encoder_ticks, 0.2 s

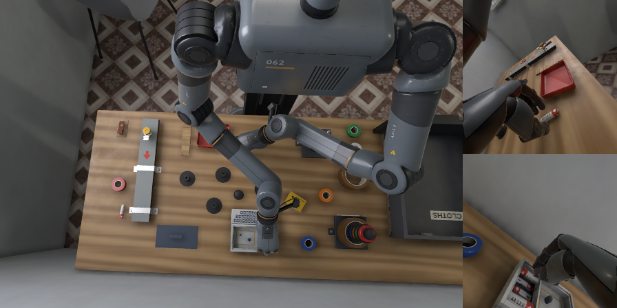R joints 6 13 -53 81 -38 -50 76, 514 -11 66, 24 0 -97, 97 2 24, 0, tips 17 43 123, 24 53 125, 6 50 124, -13 41 63. L joints 53 18 -130 104 -24 -46 94, 163 -105 44, 2 -5 -100, -30 95 -6, 24, tips 17 -26 123, 25 -67 125, 6 -67 124, -13 -40 67. Torso joints 823. Base. Camera 448 -138 1129, -22 -1 -97, -5 100 0
2120,2197,1442,2973,1613,1476,2917,0,17,43,123,24,53,125,6,50,124,-13,41,63,2649,2254,564,3233,1779,1522,3120,24,17,-26,123,25,-67,125,6,-67,124,-13,-40,67,823,0,0,2048

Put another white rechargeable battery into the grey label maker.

2095,2231,1436,3069,1636,1429,2878,0,18,50,121,24,49,123,6,49,123,-13,41,63,2648,2212,560,3196,1832,1523,3106,23,17,-27,123,25,-66,125,6,-66,124,-13,-40,67,823,0,0,2048
